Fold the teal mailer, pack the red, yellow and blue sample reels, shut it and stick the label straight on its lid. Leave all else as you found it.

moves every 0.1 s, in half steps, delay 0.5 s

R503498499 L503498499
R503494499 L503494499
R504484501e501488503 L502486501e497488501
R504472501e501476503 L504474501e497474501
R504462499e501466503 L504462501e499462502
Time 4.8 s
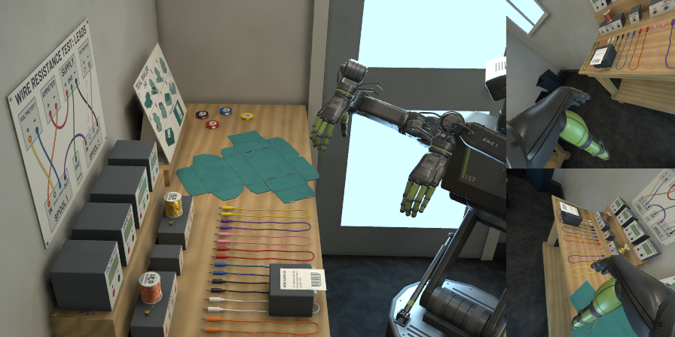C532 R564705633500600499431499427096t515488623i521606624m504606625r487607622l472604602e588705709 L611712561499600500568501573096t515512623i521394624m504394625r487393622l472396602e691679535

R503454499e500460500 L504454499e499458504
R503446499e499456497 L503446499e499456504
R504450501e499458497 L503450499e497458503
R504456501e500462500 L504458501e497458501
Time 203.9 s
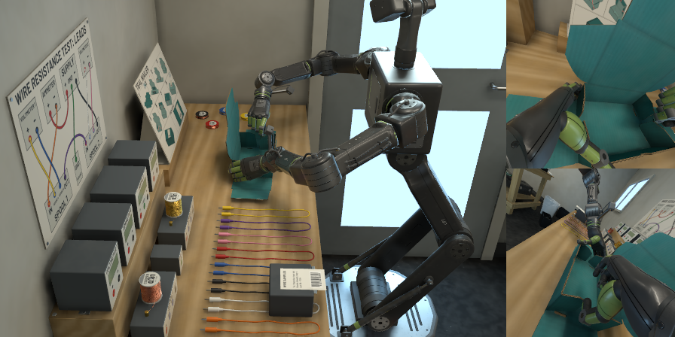C532 R508740707495596471485470406030t516516607i516577607m506544574r490540566l478539560e577697779 L501748668510556583598479502096t523536607i522373609m504372610r488378612l471382591e546691562

R497520580511494500500e494490500 Li499504502
R501534579515496499500
R505552568518498498500 Lt492495503i500503501
R505564538 Li500502501
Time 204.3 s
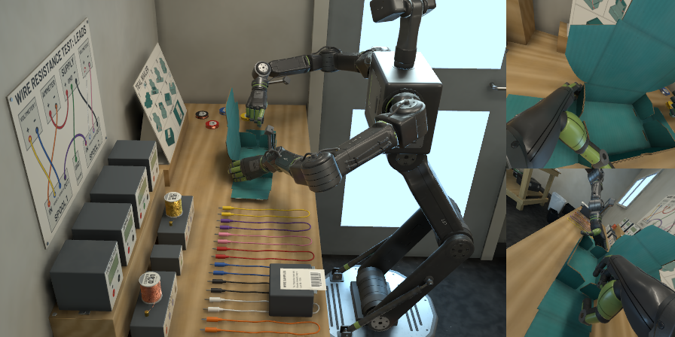C532 R507740725497597477488477403029t516516607i516578607m506544574r490540566l478539560e579695781 L501748668510556583598479502096t523536607i522373609m504372610r488378612l471382591e546691562

R503560510 Lt492496502
R503534499 Li499501501
R501508498 Lt492495503
Lt492493505i499503503
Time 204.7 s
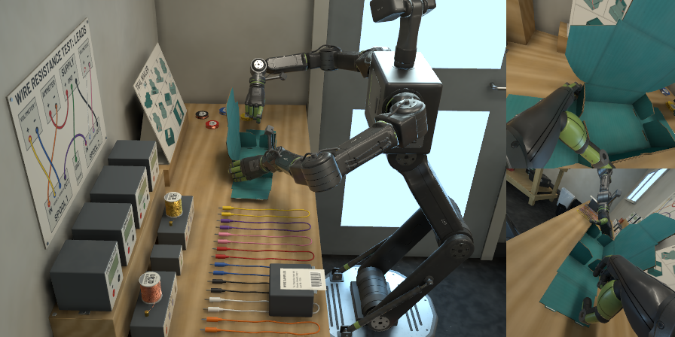C532 R506746743498599485492485402029t516517607i516578607m506544574r490540566l478539560e579694781 L501748668510556583598479502096t524536608i521373610m504372611r488378612l471382591e546691562

Lt492492506i499504503m500502501
Lt492492505
Lt492495503i500503502m500501500
hold
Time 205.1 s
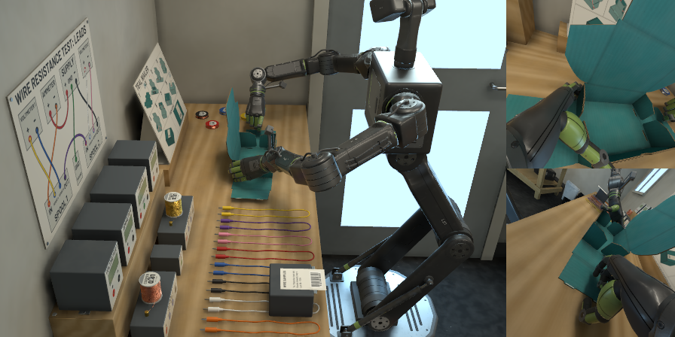C532 R507758748499599489492489401029t516517607i516578607m506544574r490540566l478539560e578697779 L501748668510556583598479502096t523536607i522373609m504372611r488378612l471382591e546691562

Li500502501
R503502499 Lt492496502
R503506499
R503510497 Lt492496502
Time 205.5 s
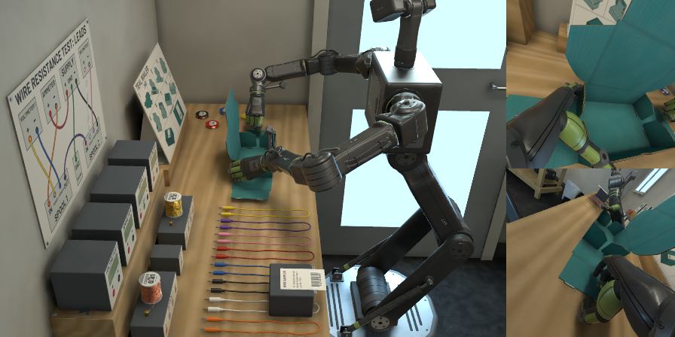C532 R507758748499599489492489401029t516517607i516578607m506544574r490540566l478539560e578697779 L501748668510556583598479502096t524535608i521373610m504372611r488378612l471382591e546691562

R503508499500502500500 Lt492494504i499503502
R503508499 L503512497t492492506i499504503m500502501
R503498499500500500500t500499500 Lt492490507i499505503
hold
Lr500501500
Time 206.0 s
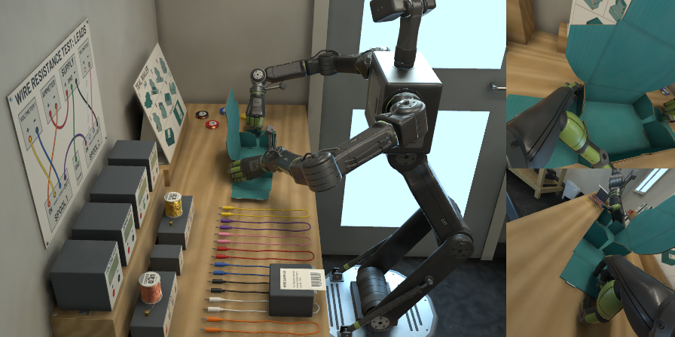C532 R507759748499599489492489401029t516517607i516578607m506544574r490540566l478539560e578698779 L501748668510556583598479502096t523537607i522373609m504372610r488378612l471382591e546691562

Lm500502501
R501498498
hold
Lt492494504i500503502
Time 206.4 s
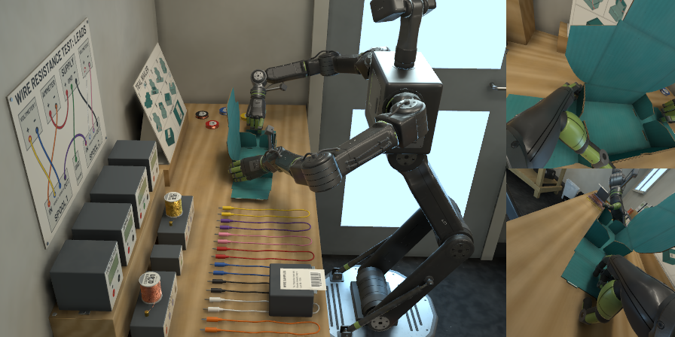C532 R507760748499599490491490401029t516517607i516578607m506544574r490540566l478539560e578698779 L501748668510555583598479502096t524535608i521374610m504373611r488378612l471382591e546691562

R499498496 Lt492495503i500502502m500501501
R499498491 Lt491496502i500502501
R500498487 Lt491497502i500502501
R502498488502502501500 Li500502501
R502498488 Lt491496502i499501501m500501500
R502498488500500500500 Lt491497501
R502498488
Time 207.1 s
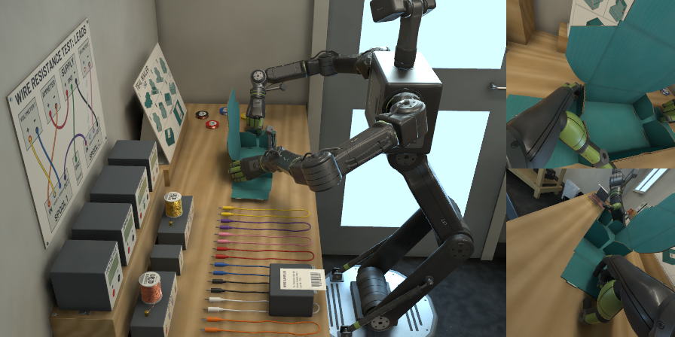C532 R507760748499599489491489401029t516516607i516577607m506544574r490540566l478539560e578698779 L501748668510555583598479502096t524535609i521374610m504373611r488379612l471382591e546691562

R502498488 Lm500501500
R501498485t500501500 Lt492495504i500503502
R502498501 Lt492494505m500501501
Rt500503499 Li500504502
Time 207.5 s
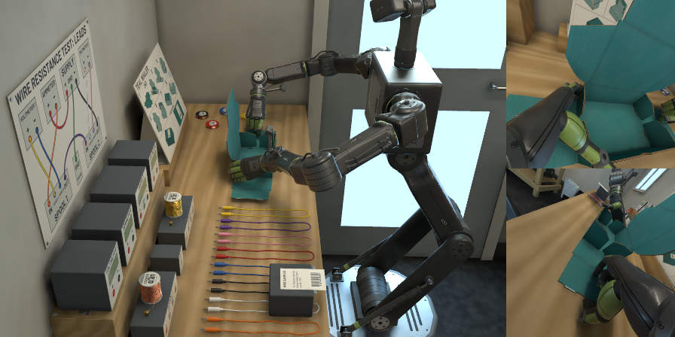C532 R507760746499600490490490401029t516516607i516578607m506544574r490540566l478539560e578698779 L501748668510555583598479502096t524535608i522373610m504373611r488379612l471382591e546691562

R501500498
hold
R501498496
hold
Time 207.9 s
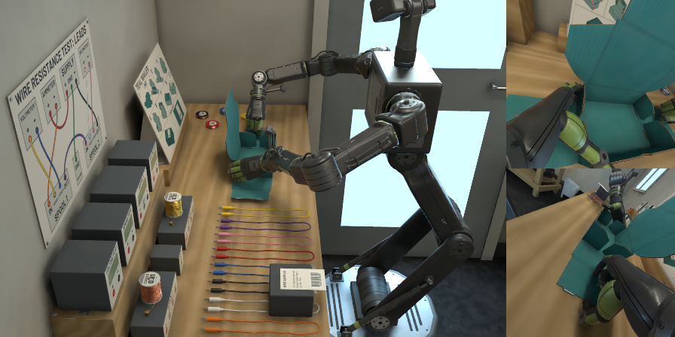C532 R507760745499600490490490401031t516514607i516578607m506544574r490540566l478539560e578698779 L501748668510556582598479502096t523536607i521372609m504372610r488379612l471382591e546691562

R503498492 Lt491497501i500502501
R503498486
R504496484 Lm500501500
R504494484498500499500 Lt491496502
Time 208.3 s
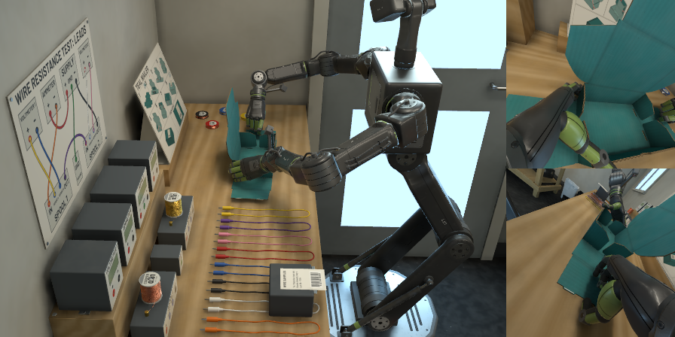C532 R507760745499599490491490401029t516516607i516578607m506544574r490540566l478539560e578699779 L501748668510555583598479502096t524535609i522373610m504372611r488379612l471382591e546691562

R503488486 Lt492495503
R502484488t500503498 Lt492493505i500503503
R500476487 Lt492492506i500504503m500502501
R502470484t500504498
R500472483
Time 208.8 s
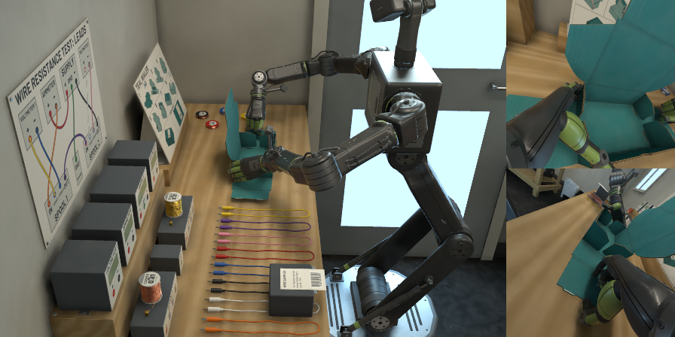C532 R507760745499600490490490401031t516515608i516578607m506544574r490540566l478539560e579698779 L501748668510556582598479502096t524536607i521373609m504372611r488379612l471382591e546691562

Rt500505497 Lt491494503
Lt491495502i500503502m500501500
Lt491496502
Rt500499500 Li500502501m500499500
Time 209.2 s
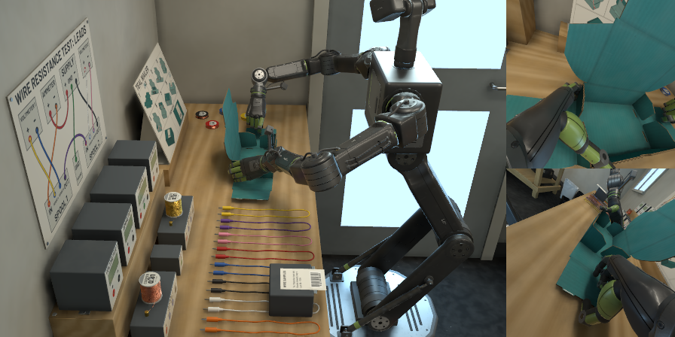C532 R507756744499599490490490401031t516515608i516578607m506544574r490540566l478539560e579698780 L501748668510556583598479503096t524535608i521373609m504373611r488379612l471382591e546691561

Rt500497501 Lt492494505i500503502m500500501
Rt500497501 Lt492493505
R504496501 Lm500501500
Lt491495503
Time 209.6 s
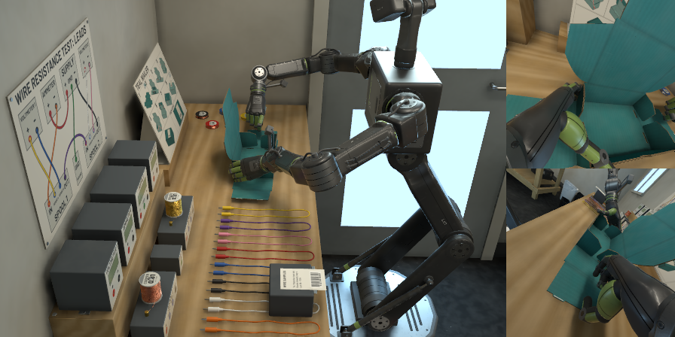C532 R507754742499599489491489401026t516520606i516578607m506544574r490540566l478539560e579697780 L501748668510555583598479502096t523536607i521373610m504374611r488379612l471382591e546691561

Lt491496503i500502502
Lt491496502i500502501
hold
L503514499t491497501i500502501
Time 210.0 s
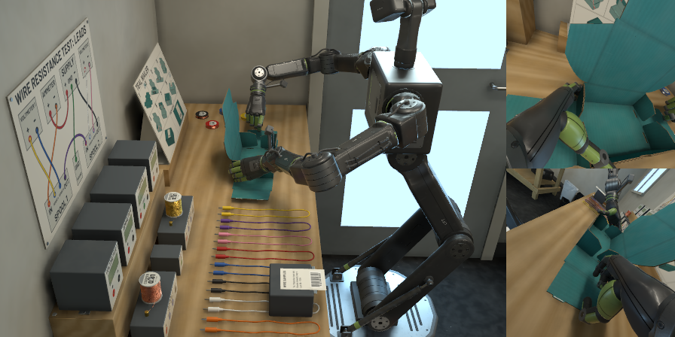C532 R507754742499599489491489401028t516517606i516578607m506544574r490540566l478539560e579697780 L501748668510555583598478502096t524535608i521373610m504373611r488379612l471382591e546691562

L505520498m500499500
L507524498t492495504i500502502m500500501
Lt491493506i500504503m500501501
L505522498t490492505
Lt489494504m500501500
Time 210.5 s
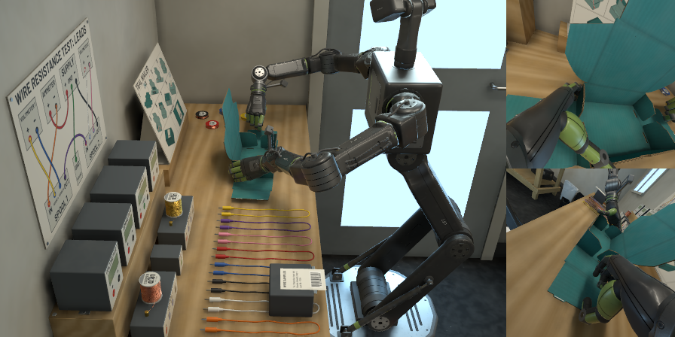C532 R507753742499599489491489401029t516517607i516578607m506544574r490540566l478539560e579697780 L501748668510555583598478502096t524536608i521373609m504373611r488379612l471382591e546691562

R500500500 L504524499t488495503i499504502
Lt489495503i499503502
hold
Lt489496503
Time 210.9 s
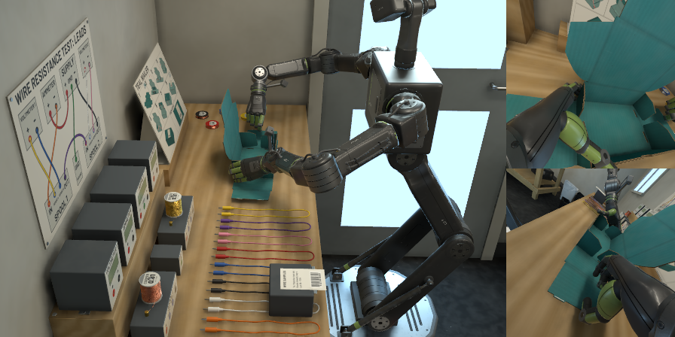C532 R507753742499599489491489401029t516517607i516578607m506544574r490540566l478539560e579697780 L501748667510555583598479502096t527536608i522372609m504373611r488379612l472382591e546691562

Lt489495504
R506498500 Lt489494504
R540502512500502500500
R570506523 Lt488495503
R555516524
R520522516 Lt489494505
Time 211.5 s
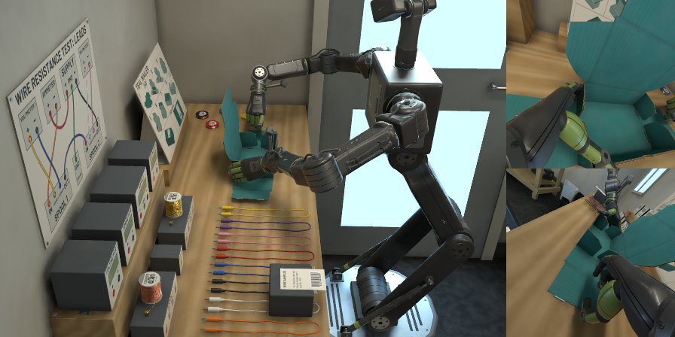C532 R507754742499599489491489401029t516517607i516578607m506544574r490540566l478539560e579697780 L501748667510556583598479502096t527537607i522372609m504373611r488379612l472382591e546692562

R502518505 Lt489493505i500504502
R498506499 L505524498
hold
Lt488495504i499503502
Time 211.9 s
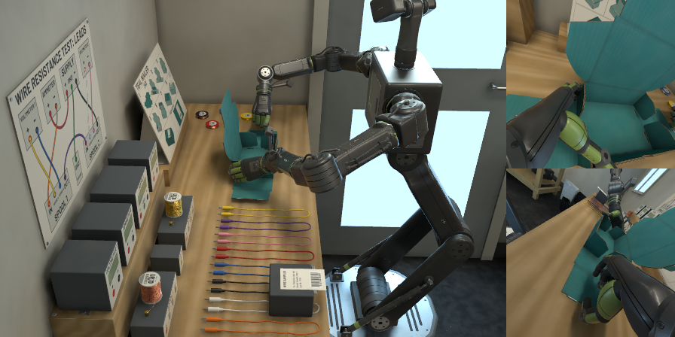C532 R515754745499599490490490401029t516517607i516578607m506544574r490540566l478539560e587695784 L501748667510556582598479502096t527537606i521372609m504373611r488379612l472382591e546692562

Lt488494504
Lt488494504
Lt488495503
R499498496
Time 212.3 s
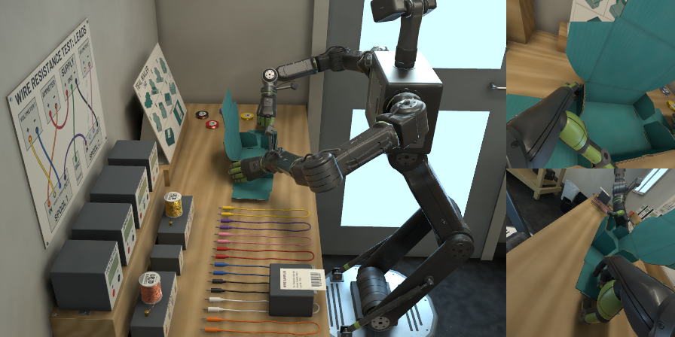C532 R518758747499599489490489401029t516517607i516578607m506544574r490540566l478539560e588695785 L501748667510555583598479502096t527536607i522373609m504373611r488379612l472382591e546692562

hold
Lt488493505
Li500504503
R500498500
R500500500
R501504498 Lt488494504i499503502
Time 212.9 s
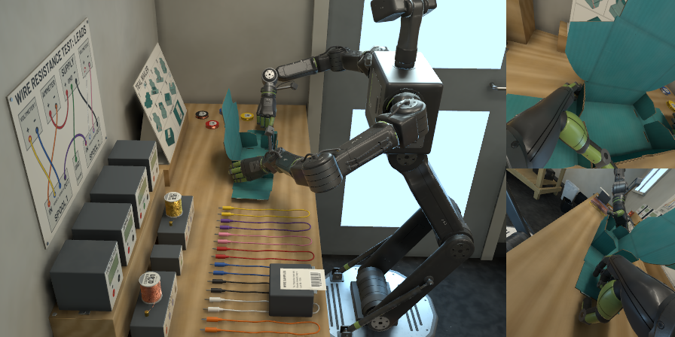C532 R517758747499599489490489401029t516517607i516578607m506544574r490540566l478539560e588695784 L501748667510556582598479502096t527537606i521373609m504373611r488379612l472382591e546691562

R501508498 Lt488495504
R499510497 Lt488495503
R499510497 Lt488496503
R501508498 Li500502502
R501498498
R502498501t500499500
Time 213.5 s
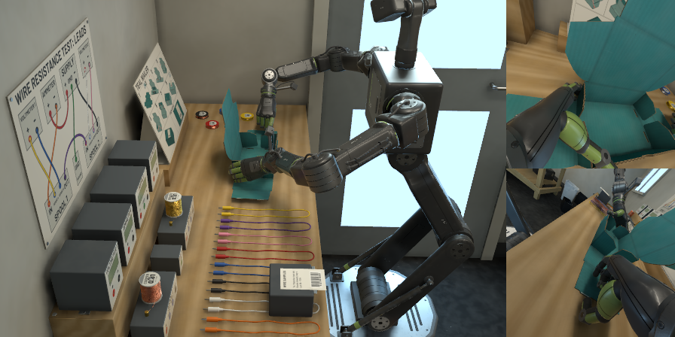C532 R517758747499599489490489401029t516517607i516578607m506544574r490540566l478539560e588696784 L501748667510556583598479502096t527536607i522372609m504373611r488379612l472382591e546692562

L504524499
hold
hold
hold
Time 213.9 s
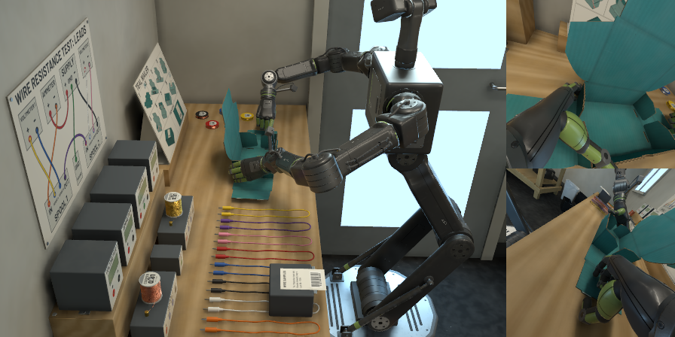C532 R517760746499599489490489401028t516517606i516578607m506544574r490540566l478539560e588696784 L501748667510555583598479502096t527536607i521372609m504373611r488379612l472382591e546692562

Rt500499500
R499500496
R499500491
R498500487 Lt488497502
R498500487
R498500489 Li500503502
R500500489
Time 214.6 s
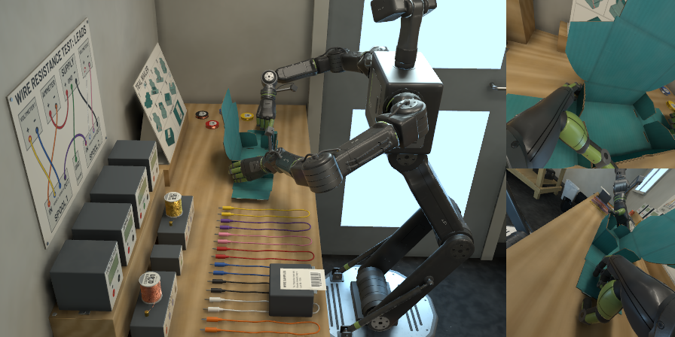C532 R517760746499599489490489401029t516517607i516578607m506544574r490540566l478539560e588696784 L501748667510555583598479502096t527536607i521371609m504373611r488379612l472382591e546692562

R500498500500500500500t499501500
R502500501
hold
hold
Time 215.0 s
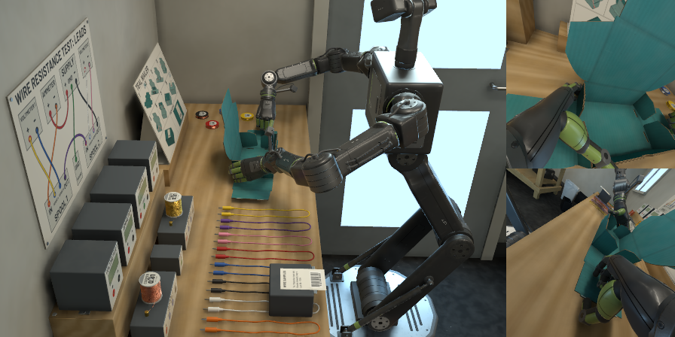C532 R517760744499599490490490401030t516516607i516578607m506544574r490540566l478539560e587697784 L501748667510555583598479502096t527536607i522371609m504373611r488379612l472382591e546692562

hold
hold
R499500497t501501499
R499500491500498500500
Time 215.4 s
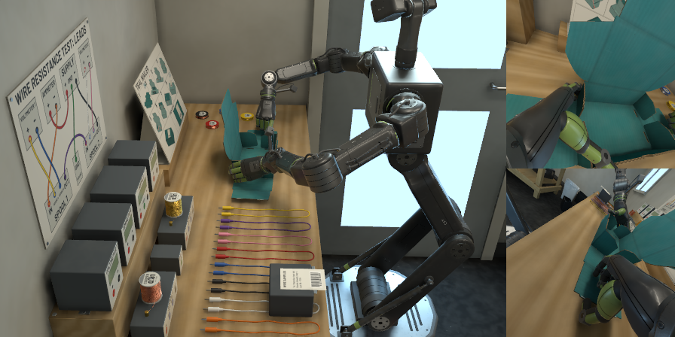C532 R517760745499599490490490401030t516516607i516578607m506544574r490540566l478539560e587697784 L501748667510556583598479502096t527536607i522371609m504373611r488379612l472382591e546692562

R497500486
R497496484
R499492485
R499486485t499503499
R499480485t499504498
R500472483t499505498
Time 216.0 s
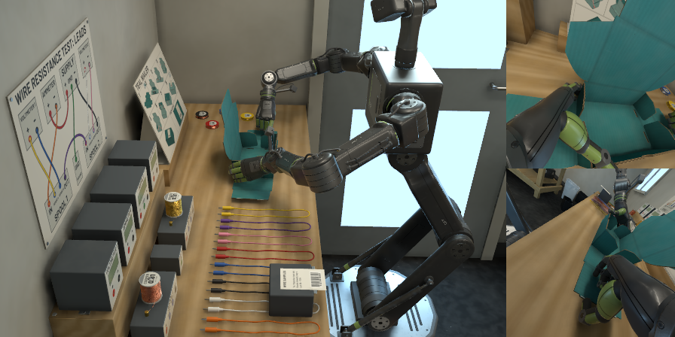C532 R517760744499600490490490401030t516516607i516578607m506544574r490540566l478539560e587697784 L501748667510556582598479502096t527537607i522371609m504373611r488379612l472382591e546692562

R499464480497498501500
R498456476494498500500t499506497
R497452471491500501500
R498452465489500500500t498507496
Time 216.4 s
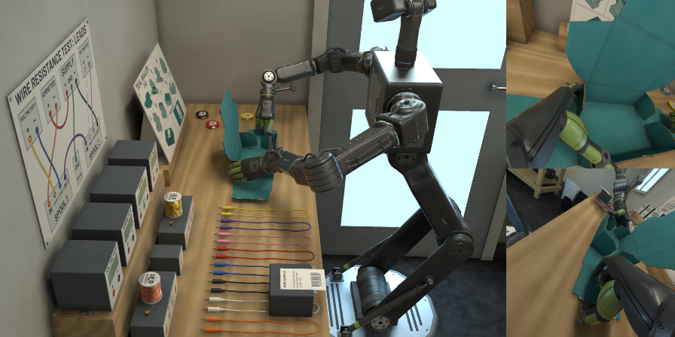C532 R516758744499600490490490401032t517514608i516578607m506544574r490540566l478539560e587697784 L501748668510556582598479502096t527537607i522371609m504373611r488379612l472382591e546692561

R496456463489500500500
R496462464489498500500
R496466471491500501500t500498500
R498478482493500502500t501496502
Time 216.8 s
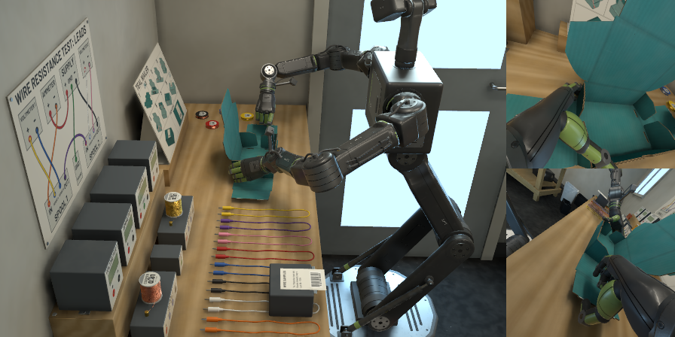C532 R516750742499599488490488401031t517515608i516578607m506544574r490540566l478539560e587694784 L501748668510556583598479502096t527537607i522371609m504373611r488379612l472382591e546692561

Rt501496502
Rt500497501
hold
hold
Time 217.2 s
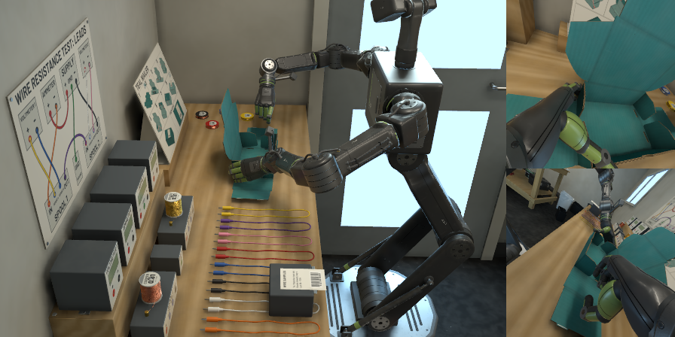C532 R515741734498598481491481402024t515521605i516578607m506544574r490540566l478539560e587693785 L501748667510555583598479502096t527537607i522371609m504373611r488379612l472382591e546692562

hold
hold
R500500500
hold
hold
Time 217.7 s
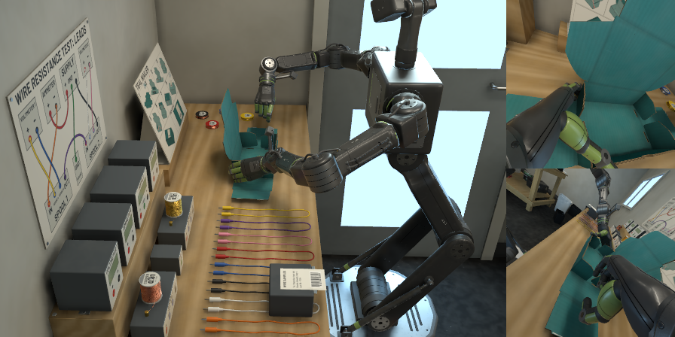C532 R515739733498598479491479403029t516517607i516578607m506544574r490540566l478539560e587693785 L501748667510556583598479502096t527537607i522371609m504373611r488379612l472382591e546692562

hold
R491514520504500499500
R480528539509500499500
R475534546509500499500
R476536544509500499500
R487552538511500500500e484508490
R498566529511500500500e492512493
R503558516e498516493
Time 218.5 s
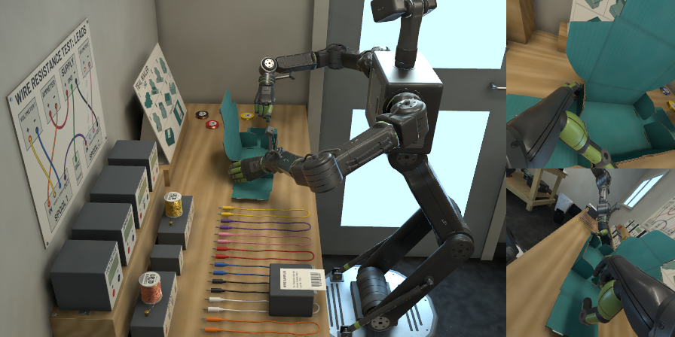C532 R515740733498598479491479403029t516517607i516578607m506544574r490540566l478539560e586694784 L501748667510556583598479502096t527537607i522371609m504373611r488379612l472382591e546692562

R502540501e498516493
R499518491e498508495
R500504489e498500499
R499500491
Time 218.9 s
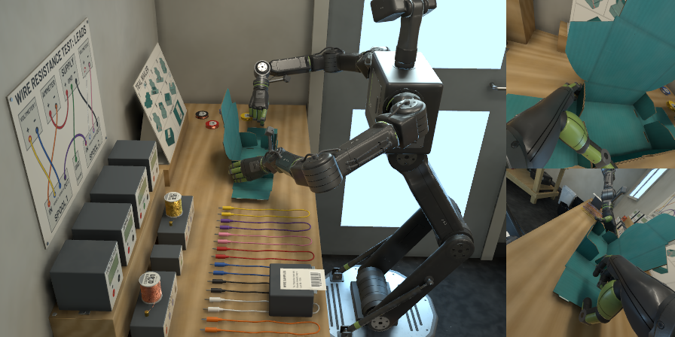C532 R510750744499599487491487401029t516517607i516578607m506544574r490540566l478539560e582696782 L501748667510556582598479502096t527537607i522371609m504373611r488379612l472382591e546692562

hold
R501498498
hold
hold
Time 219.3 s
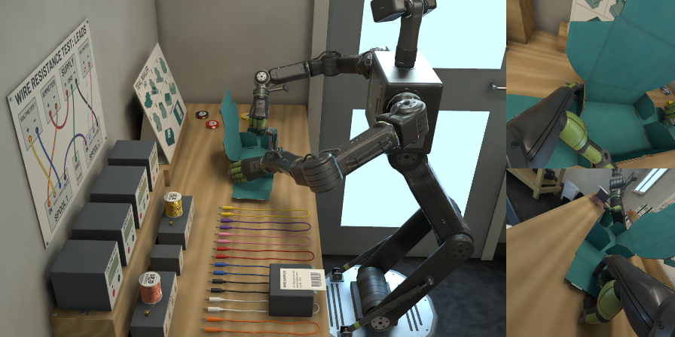C532 R510760746499599489491489401029t516517607i516577607m506544574r490540566l478539560e581699780 L501748667510556582598479502096t527537607i522371609m504373611r488379612l472382591e546692562

R500498494
R500498489
R500500487
R500500487
R500498487
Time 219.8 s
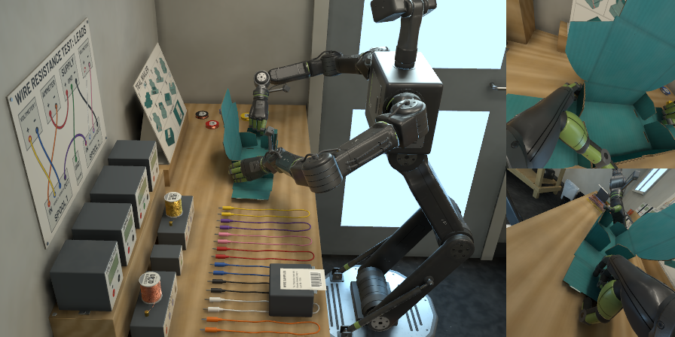C532 R510760745499599489491489401029t516517607i516578607m506544574r490540566l478539560e581699780 L501748667510556583598479502096t527537607i522371609m504373611r488379612l472382591e546692562

R500498487
R498500489
R498500489
R502498501
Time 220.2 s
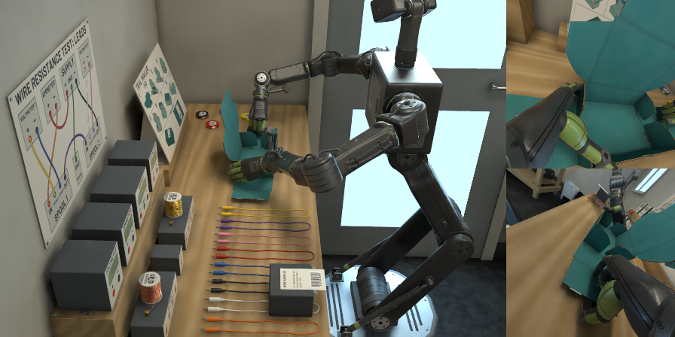C532 R510760743499599489491489401029t516516607i516578607m506544574r490540566l478539560e581699780 L501748667510556583598479502096t527537607i522371609m504373611r488379612l472382591e546692562

hold
hold
hold
hold
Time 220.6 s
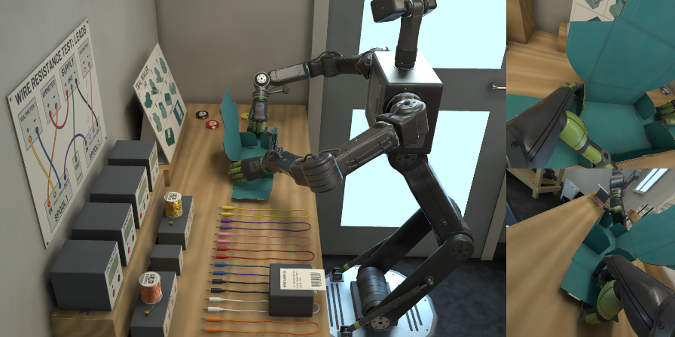C532 R509760741499599489490489401029t516516607i516578607m506544574r490540566l478539560e580700780 L501748667510556583598479502096t527537607i522371609m504373611r488379612l472382591e546692562

hold
R499492497
R497484497501502498500
R498474495
R500468494
R501460490497500501500
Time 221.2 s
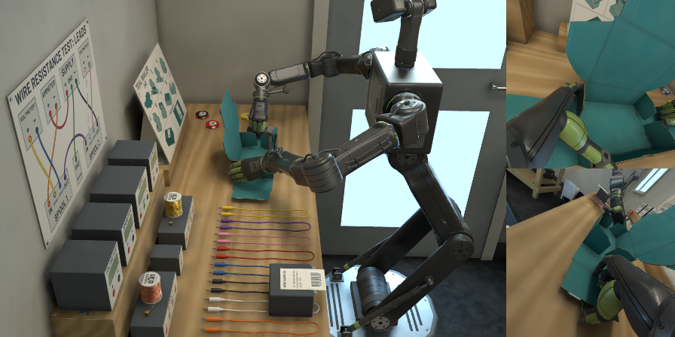C532 R510760741499599489491489401029t516516607i516578607m506544574r490540566l478539560e581700780 L501748667510556583598479502096t527537607i522371609m504373611r488379612l472382591e546692562

R499454485493500502500
R499452480491500501500
R498456476491500501500
R497460473491500501500t501500500
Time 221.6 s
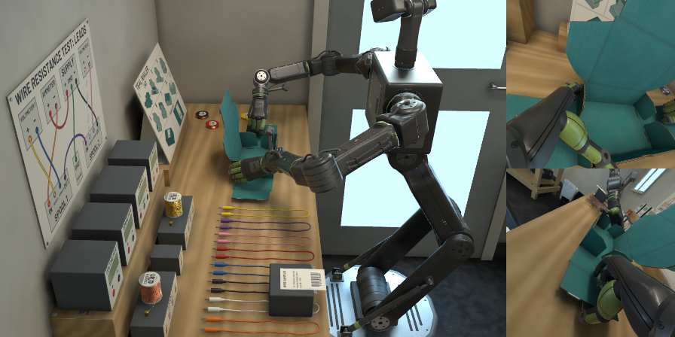C532 R509757740499599489490489401029t516516607i516578607m506544574r490540566l478539560e580699780 L501748667510556583598479502096t527537607i522371609m504373611r488379612l472382591e546692562

R497464471489500500500
R497468467487500502500
R496472463482500502500
R496478463482500502500
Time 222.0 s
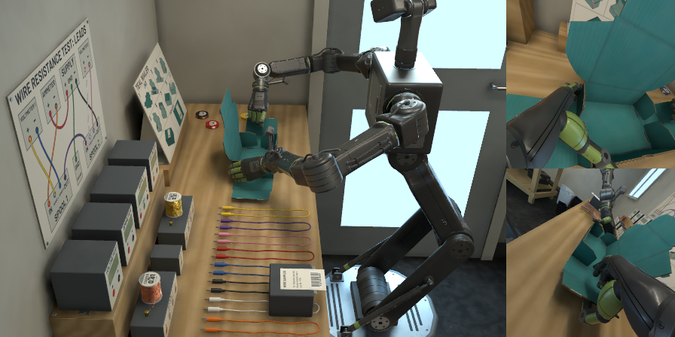C532 R509747737498599485490485402029t516516607i516578607m506544574r490540566l478539560e581696781 L501748667510556583598479502096t527537607i522371609m504373611r488379612l472382591e546692562

R497484461482500502500
R497484461478500501500t499501500e496510494
R497482461478500503500e498510495
R496484458480500503500e496514492
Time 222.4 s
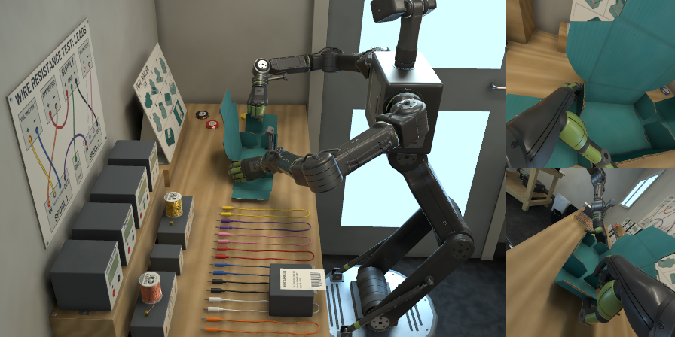C532 R508739730497597476490476404030t517516607i516578607m506544574r490540566l478539560e581696781 L501748667510556582598479502096t527537607i522371609m504373611r488379612l472382591e546692562

R495490454480500501500e493518489
R495498449485500499500r500499501e490516488
R496500452492500499500
R497502467r500498501
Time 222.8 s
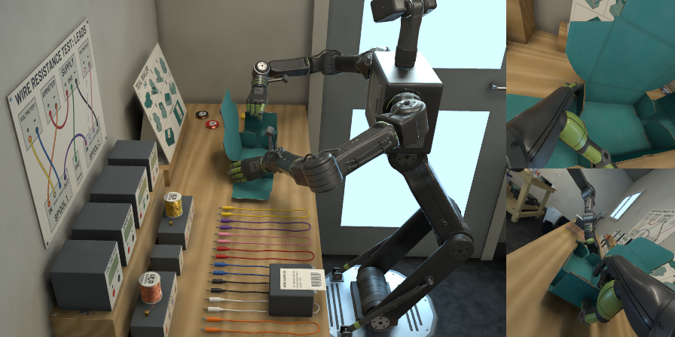C532 R507735721496592461490461408030t517516607i516578607m506544574r490541566l478539560e580698780 L501748667510556583598479502096t527537607i522371609m504373611r488379612l472382591e546692562

Rt499502499
R501504492r500498501
hold
hold
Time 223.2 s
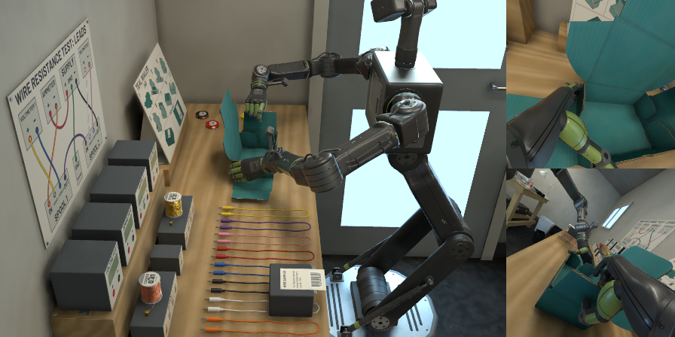C532 R506732712495587451491451413030t516516607i516578607m506544574r490541565l478539560e578701778 L501748667510556583598479502096t527537607i522371609m504373611r488379612l472382591e546692562

Rt499504498r500498502
hold
hold
Rt499505498
